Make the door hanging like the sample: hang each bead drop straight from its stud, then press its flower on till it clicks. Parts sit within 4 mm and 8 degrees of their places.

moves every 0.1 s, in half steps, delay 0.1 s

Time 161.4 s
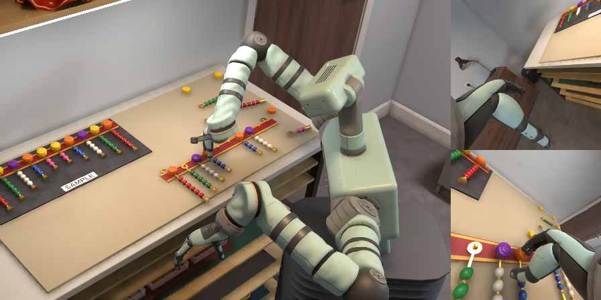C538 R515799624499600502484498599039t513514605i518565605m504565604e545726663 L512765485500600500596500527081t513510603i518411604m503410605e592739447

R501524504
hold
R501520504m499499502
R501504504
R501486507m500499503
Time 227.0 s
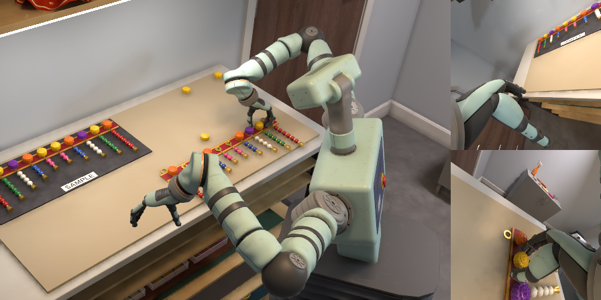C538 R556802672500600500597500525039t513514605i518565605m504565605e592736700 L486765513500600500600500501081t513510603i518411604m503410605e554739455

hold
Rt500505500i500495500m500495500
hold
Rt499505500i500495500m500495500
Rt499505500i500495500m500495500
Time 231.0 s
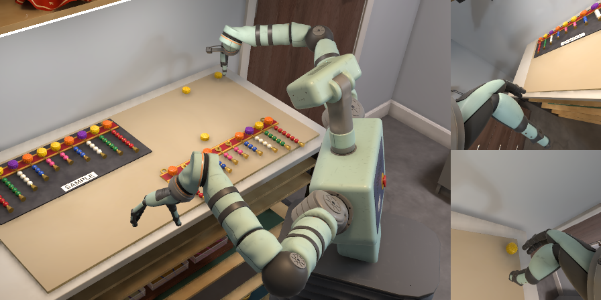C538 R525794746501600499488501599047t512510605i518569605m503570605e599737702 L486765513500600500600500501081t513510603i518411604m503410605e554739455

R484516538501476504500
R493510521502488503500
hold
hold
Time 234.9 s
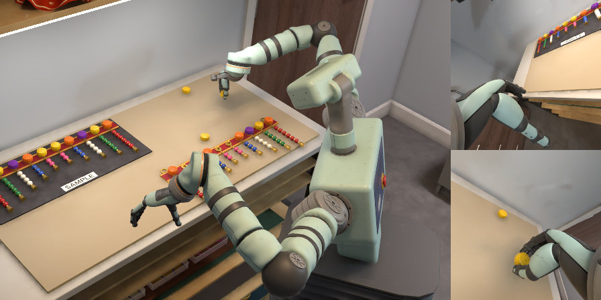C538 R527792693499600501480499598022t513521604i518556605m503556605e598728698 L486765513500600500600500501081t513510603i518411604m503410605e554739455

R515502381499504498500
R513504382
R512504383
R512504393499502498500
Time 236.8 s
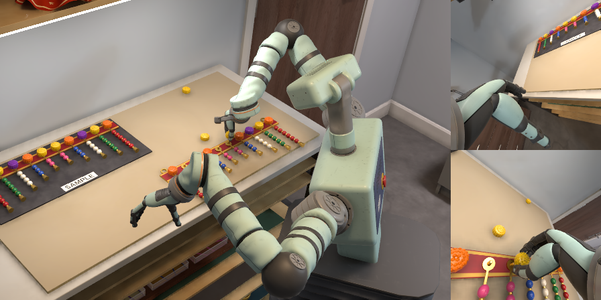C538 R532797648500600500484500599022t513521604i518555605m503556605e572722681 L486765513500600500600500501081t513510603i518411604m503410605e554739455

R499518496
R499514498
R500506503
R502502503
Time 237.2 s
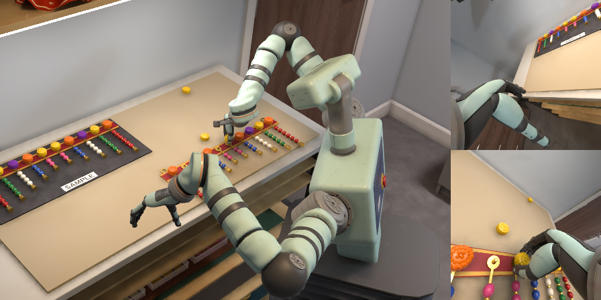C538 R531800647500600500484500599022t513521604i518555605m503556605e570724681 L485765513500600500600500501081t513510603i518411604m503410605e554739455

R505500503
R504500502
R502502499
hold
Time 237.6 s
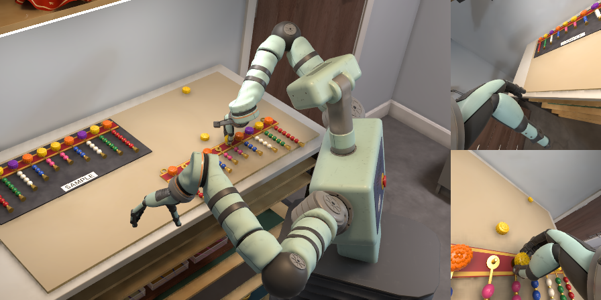C538 R531801647500600500484500599022t513521604i518555605m503556605e569724681 L486765513500600500600500501081t513510603i518411604m503410605e554739455

hold
hold
R504502502t502509499i500494499m500498500
R504506502t501503500i500498500m500499500
Rt500499500i500501500m500501500
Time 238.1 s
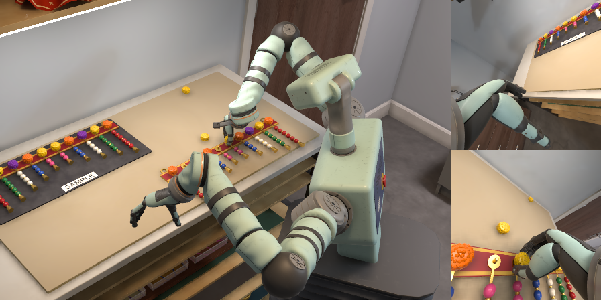C538 R531801647500600500484500599022t513521604i518556605m503556605e569725681 L486765513500600500600500501081t513510603i518411604m503410605e554739455

hold
R503496500t500498500i500502500m500502500
R503490500t500498500i500502500m500503500
R502476499t500495500i500507500m500506500
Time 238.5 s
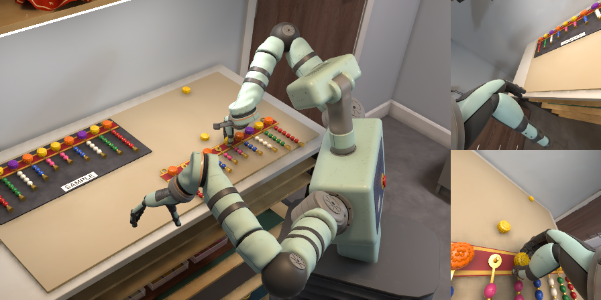C538 R531802647500600500484500599027t513519605i518558606m503558605e569725681 L486765513500600500600500501081t513510603i518411604m503410605e554739455

R502466493
R507472477m500504500
R510488464
R506502475
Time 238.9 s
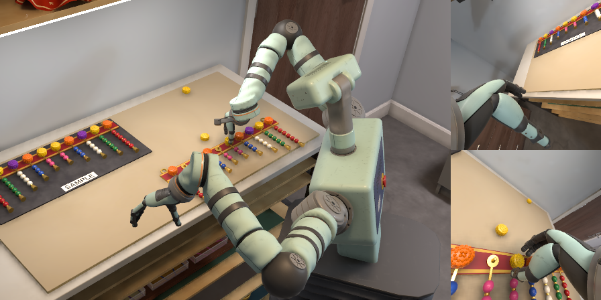C538 R532797644500600500484500599037t513514605i518564606m503564605e568722678 L486765513500600500600500501081t513510603i518411604m503410605e554739455

R504512492
R503516500
R502516503
R502520503
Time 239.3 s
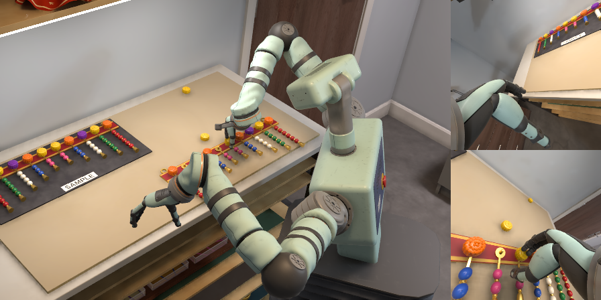C538 R532798641499600501484499599038t513514605i518564605m503564605e566723677 L486765513500600500600500501081t513510603i518411604m503410605e554739455

R502522503
R502524503
hold
Rm500500502
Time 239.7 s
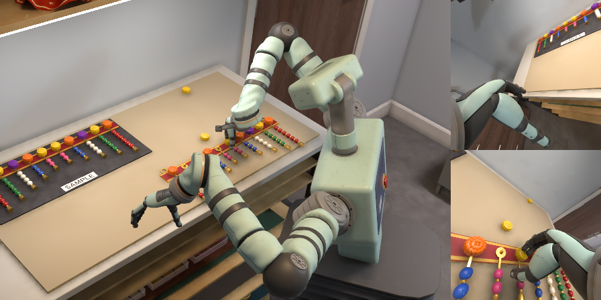C538 R532799641498600503484497599038t513514605i518565605m503565604e566723676 L486765512500600500600500501081t513510603i518411604m503410605e554739455

R502520503
R502502503
R502486509
R498484527
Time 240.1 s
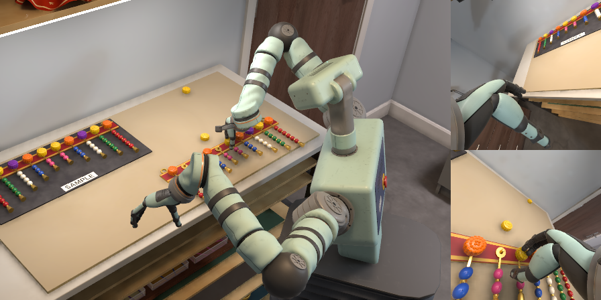C538 R532798641499600502483497599038t513514605i518564605m503564605e566723676 L486766513500600500600500501081t513510603i518411604m503410605e553739455

R498490540
R503504529
R503518510m500500499
R501522502
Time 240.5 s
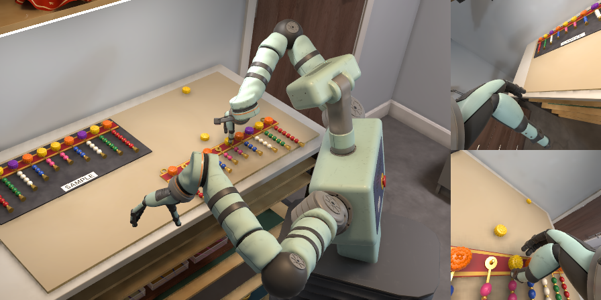C538 R532798647500600500484500599038t513514605i518564606m503565606e570723681 L486765513500600500600500501081t513510603i518411604m503410605e554739455

R500518500
R500510500
hold
R504498502
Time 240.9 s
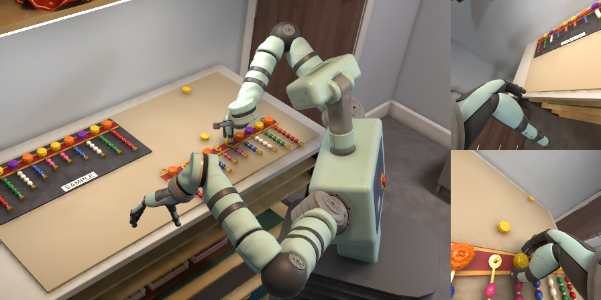C538 R531802647500600500484500599038t513514605i518564606m503565605e569725681 L485765513500600500600500501081t513510603i518411604m503410605e554739455

hold
Rt500503500i500497500m500497500
Rt500506500i500495500m500495500
Ri500494500m500495500
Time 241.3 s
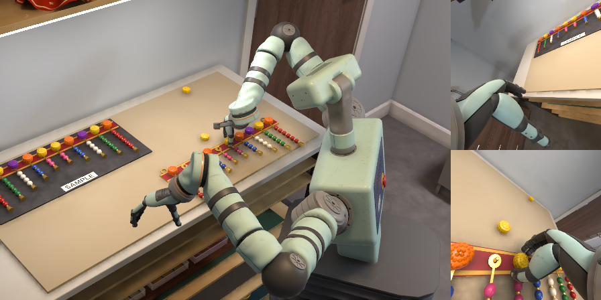C538 R531802647500600500484500599036t513515605i518563606m503563605e569725681 L486765513500600500600500501081t513510603i518411604m503410605e554739455

Rt500505500i500494500m500495500
Rt500505500i500494500m500495500
Rt500500499i500494500m500495500
Ri500499500m500495500
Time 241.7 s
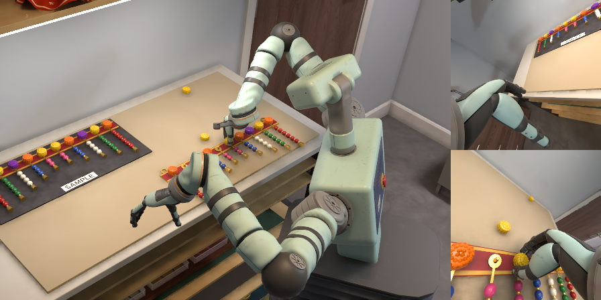C538 R531802647500600500484500599025t513519605i518556606m503557605e569725681 L486765513500600500600500501081t513510603i518411604m503410605e554739455

Rt500505499i500497499m500499500
Rt501511498i500495498m500499499
Rt501514497i499492497m500498498
Ri499493498
R503496500
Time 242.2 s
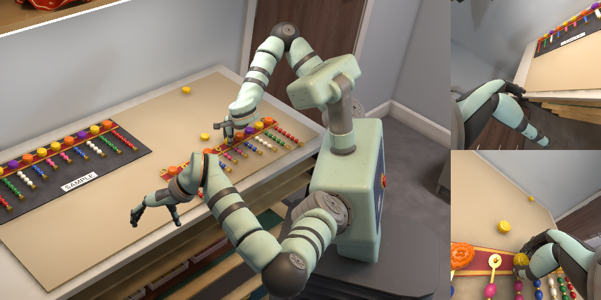C538 R531802647500600500484500599023t513521604i518556605m503557605e569725681 L485765513500600500600500501081t513510603i518411604m503410605e554739455

R503492500
Rt501511498i500492498
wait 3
R501498502t500506499i500496499m500498500
Rt500500499i499500500m500500501
R503498500t500499500i500501500m500501500
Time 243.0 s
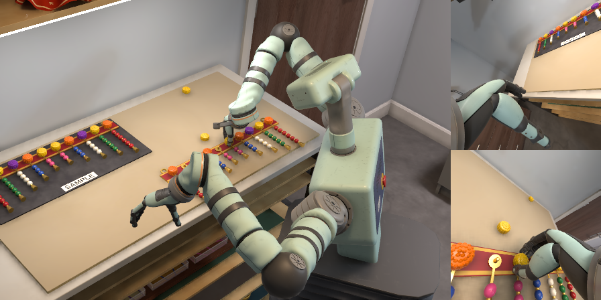C538 R531802647500600500484500599025t513520604i518557606m503557606e569725681 L486765513500600500600500501081t513510603i518411604m503410605e554739455

Rt500499500i500502500m500502500
Rt500498500i500502500m500503499
R502492503t500497500i500503500m500503500
R501478504t500492500i500509500m500508500
R498466510t500491500i500510500m500509500
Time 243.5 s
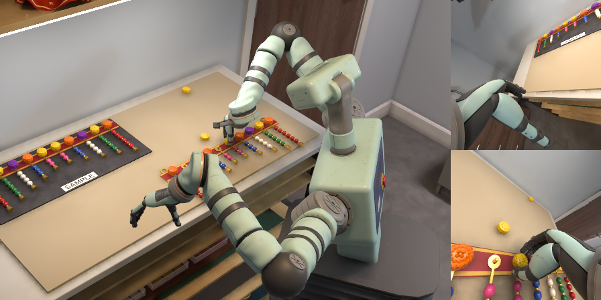C538 R531800648500600500484500599033t513516605i518561606m503562605e570724681 L485765513500600500600500501081t513510603i518411604m503410605e554739455

R487460531500496500500
R475462556500492500500t500497500
R464470577500490500500
R456476592500488500500
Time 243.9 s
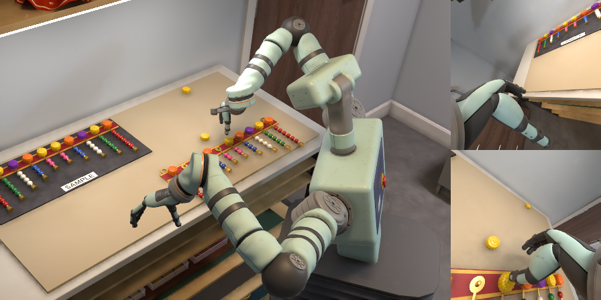C538 R527793656500600500480500598046t512510605i518568606m503569605e576721684 L486765513500600500600500501081t513510603i518411604m503410605e554739455

R453480599500488500500
R453484599501488502500
R452490600501486502500
R452494600501486502500
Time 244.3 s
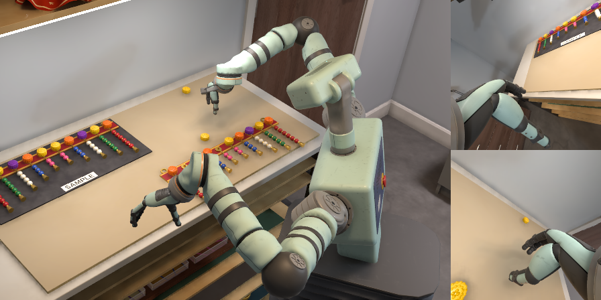C538 R516789678501600499471501596047t512510605i518569606m503569605e585724691 L486765513500600500600500501081t513510603i518411604m503410605e554739455

R452500600501488502500
R452506600502488503500
R451510598502486503500
R453514594501486502500
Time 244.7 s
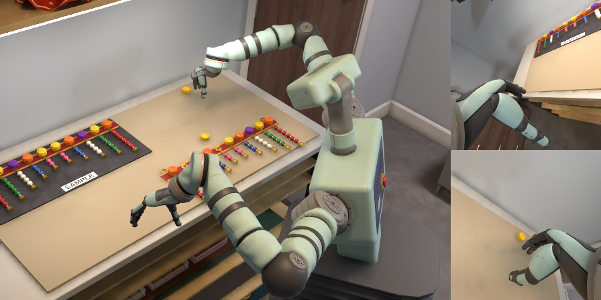C538 R503791703501600500460501592047t512510605i518569606m503569605e586731695 L486765513500600500600500501081t513510603i518411604m503410605e554739455

R458516585501488502500
R465516574502490503500
R473516555501494504500
R482516535500496503500
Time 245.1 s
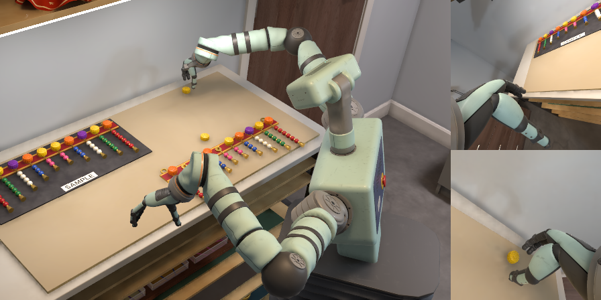C538 R495795719500600500454501589047t512510605i518569606m503569605e581737696 L486765513500600500600500501081t513510603i518411604m503410605e554739455

R493510516
R498502504501498502500
hold
hold
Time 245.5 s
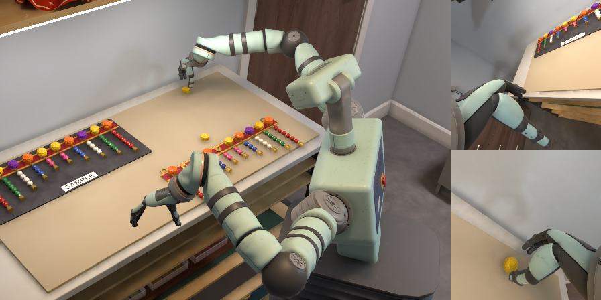C538 R494796722500600500452500588047t512510605i518569606m503569605e580738696 L486765513500600500600500501081t513510603i518411604m503410605e554739455

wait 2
R503498498
hold
R503496498
hold
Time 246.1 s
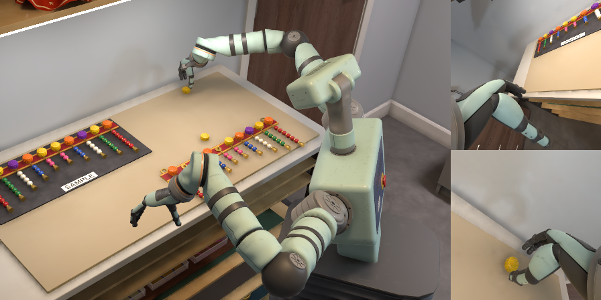C538 R494796721500600500452500588047t512510605i518569606m503569605e580738696 L486765513500600500600500501081t513510603i518411604m503410605e554739455

hold
R500518500t500504500i500497500m501498500
R500538500t500506500i500495500m501495500
R501538502
R503526500t500505500i500495500m500495500
